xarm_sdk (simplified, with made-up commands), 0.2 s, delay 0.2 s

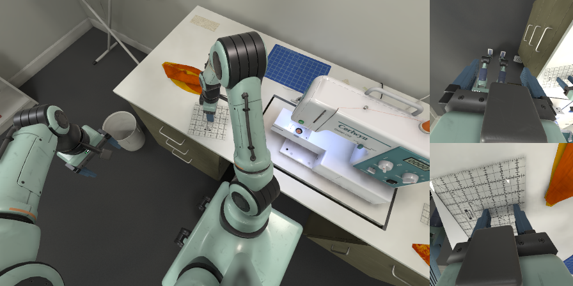R 238 -422 15, 0 0 -100, 37 -93 0, 52. L 362 -21 216, 0 0 -100, 0 -100 0, 94. Camera -15 -47 781, 20 -32 -93, -85 -53 0
right.set_servo_cartesian([237.8, -421.7, 15.0, 179.9, 0.3, 21.8])
right.set_gripper_position(470)
left.set_servo_cartesian([362.0, -20.7, 215.5, 179.9, -0.1, 0.0])
left.set_gripper_position(850)

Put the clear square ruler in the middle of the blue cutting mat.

right.set_servo_cartesian([239.7, -386.2, 10.9, 179.9, 0.2, 10.8])
left.set_servo_cartesian([362.8, -21.6, 215.3, 180.0, 0.0, 0.0])
